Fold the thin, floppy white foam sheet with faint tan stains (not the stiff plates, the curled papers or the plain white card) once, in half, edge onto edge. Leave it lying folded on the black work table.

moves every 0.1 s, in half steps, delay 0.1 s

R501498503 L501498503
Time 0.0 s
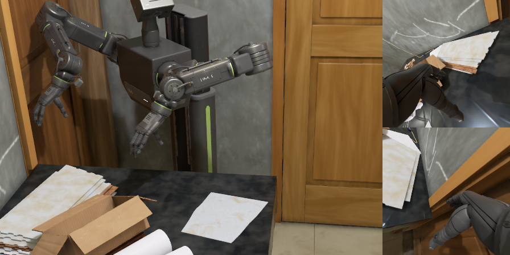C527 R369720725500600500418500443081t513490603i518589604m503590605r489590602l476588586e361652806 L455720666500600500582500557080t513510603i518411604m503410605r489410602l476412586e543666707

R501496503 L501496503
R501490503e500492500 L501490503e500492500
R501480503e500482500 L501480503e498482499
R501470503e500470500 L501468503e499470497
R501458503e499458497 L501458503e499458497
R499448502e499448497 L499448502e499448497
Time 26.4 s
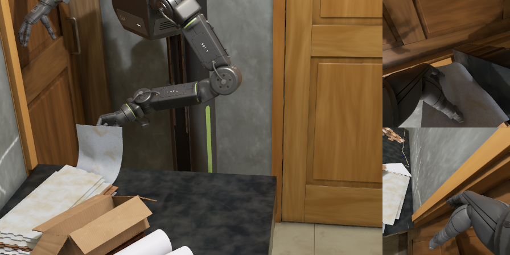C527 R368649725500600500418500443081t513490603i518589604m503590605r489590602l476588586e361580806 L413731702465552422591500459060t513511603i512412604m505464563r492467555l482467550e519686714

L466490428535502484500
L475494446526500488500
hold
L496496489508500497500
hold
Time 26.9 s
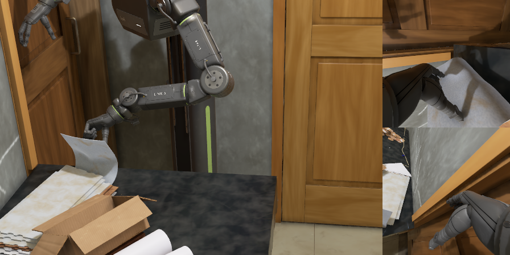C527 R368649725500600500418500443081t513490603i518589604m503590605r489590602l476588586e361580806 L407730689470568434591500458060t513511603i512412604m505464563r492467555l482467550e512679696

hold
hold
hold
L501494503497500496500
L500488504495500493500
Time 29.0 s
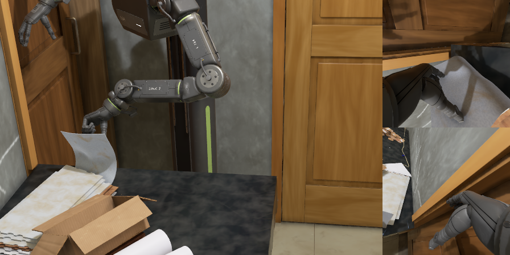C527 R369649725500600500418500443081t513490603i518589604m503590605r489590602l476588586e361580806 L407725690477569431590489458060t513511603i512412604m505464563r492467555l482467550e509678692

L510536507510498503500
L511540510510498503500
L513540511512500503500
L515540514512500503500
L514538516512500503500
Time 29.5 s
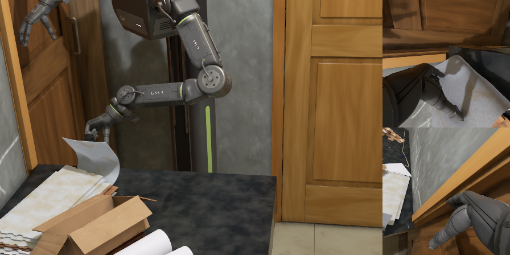C527 R369649725500600500418500443081t513490603i518589604m503590605r489590602l476588586e361580806 L409732691476572435591493459060t513511603i512412604m505464563r492467555l482467550e510679694

L514538520511500501500
L515536523511500501500
L516536526512500499500
L518534527512500499500
L515534528512500499500
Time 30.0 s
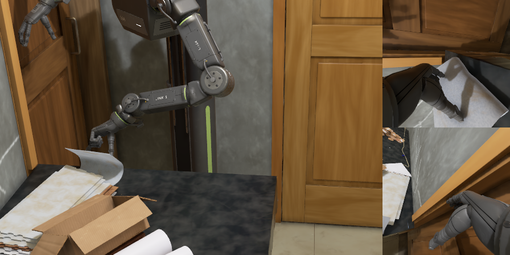C527 R369649725500600500418500443081t513490603i518589604m503590605r489590602l476588586e361580806 L412740695475577441591497458060t513511603i512411604m505464563r492467555l482467550e512680697

L515534528510500498500
L515534528510500498500
L514534525510500498500
L514534522508500497500
L510526516i501499500
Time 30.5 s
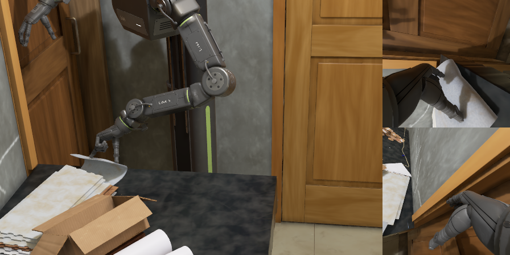C527 R369649725500600500418500443081t513490603i518589604m503590605r489590602l476588586e361580806 L414746700476581447591500458060t513511603i512411604m505464563r492467555l482467550e513682700

L505514512504500497500
L504506506503500499500
hold
hold
hold
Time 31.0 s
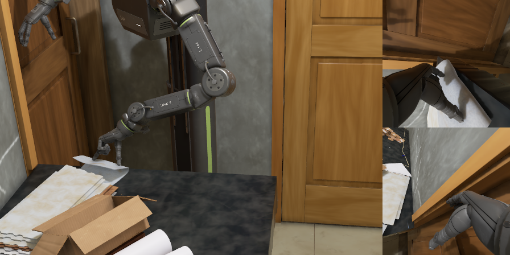C527 R369649725500600500418500443081t513490603i518589604m503590605r489590602l476588586e361580806 L416750702477583449591500458061t512511603i513410604m505464563r492467555l482467550e513683702

L501506503
L503512504501500498500i501501500
L503516504503500499500
L504518502
L502520501
L502522501t501499500
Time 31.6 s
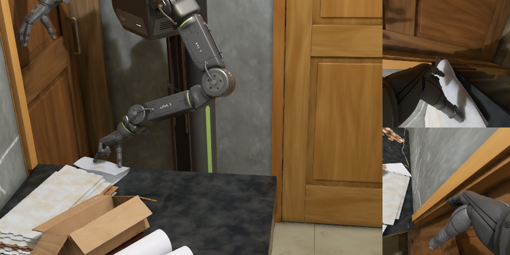C527 R368649725500600500418500443081t513490603i518589604m503590605r489590602l476588586e361580806 L416753702477584450591500458061t512511603i513411603m505464563r492467555l482467550e513683702

L500520500500498500500
L499520497
Li500501500
hold
hold
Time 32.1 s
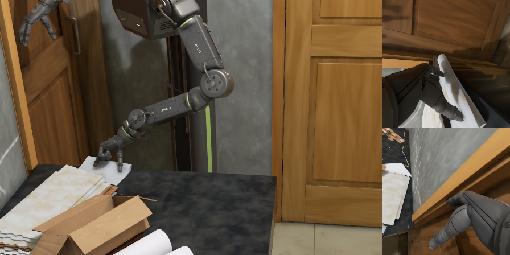C527 R369649725500600500418500443081t513490603i518589604m503590605r489590602l476588586e361580806 L416756701477584450591500459060t512510603i513411603m505464563r492467555l482467550e512685704

Li500502501
Li500504501
Li500506502
Lt502500500i501506502
Li501506502
Lt502499500i501506502
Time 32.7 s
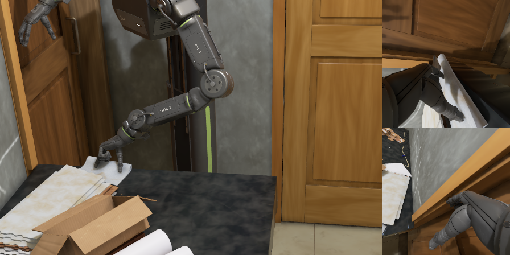C527 R369649725500600500418500443081t513490603i518589604m503590605r489590602l476588586e361580806 L416756701477584450591500459058t513511603i513415605m505464563r492467555l482467550e512685704

Lt501498500i501505501
Lt501496500i501504501
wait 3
Lt500498501
Li500501500
hold
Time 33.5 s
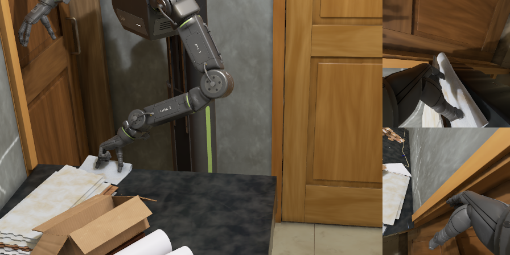C527 R369649725500600500418500443081t513490603i518589604m503590605r489590602l476588586e361580806 L416756701477584450591500459053t514508603i513420606m505464563r492467555l482467550e512685704

Lt500499500
hold
Li500501500
hold
hold
Lt502499500
hold
Lt503500500
Lt503500500
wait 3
Li501502500
Li501502501
hold
Li501502501
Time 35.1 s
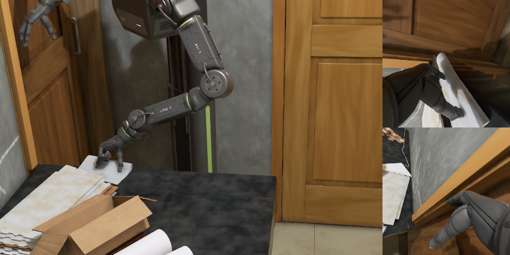C527 R369649725500600500418500443081t513490603i518589604m503590605r489590602l476588586e361580806 L416756701477584450591500459052t516507603i513420606m505464563r492467555l482467550e512685704

hold
Li501501500
hold
hold
Li500500499
Li499500500
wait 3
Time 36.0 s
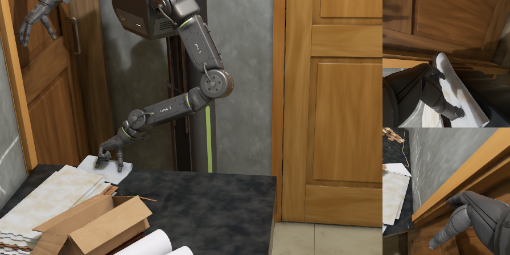C527 R369649725500600500418500443081t513490603i518589604m503590605r489590602l476588586e361580806 L416756701477584450591500459053t516507603i513419606m505464563r492467555l482467550e512685704

Li501502500
hold
Li501501500
hold
hold
Li501502501
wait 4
Li500501500
hold
hold
Li499500500
hold
hold
Li501500500
hold
hold
hold
L498502499
L496506498501498498500
L495506493
L494504490
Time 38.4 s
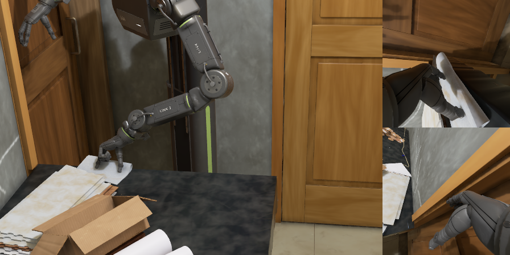C527 R369648725500600500418500443081t513490603i518589604m503590605r489590602l476588586e361580806 L416757701478584450591500459053t516507603i513419606m505464563r492467555l482467550e512685704

L494502486500500500500
L493502483
L494502481
L494500481
L492500480
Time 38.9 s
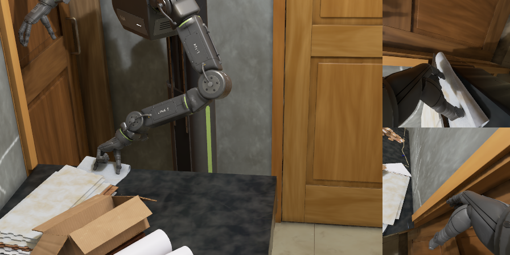C527 R369648725500600500418500443081t513490603i518589604m503590605r489590602l476588586e361580806 L414757698478584451591500459053t515507603i513419606m505464563r492467555l482467550e510685702

L493502483
L495502487
hold
hold
hold
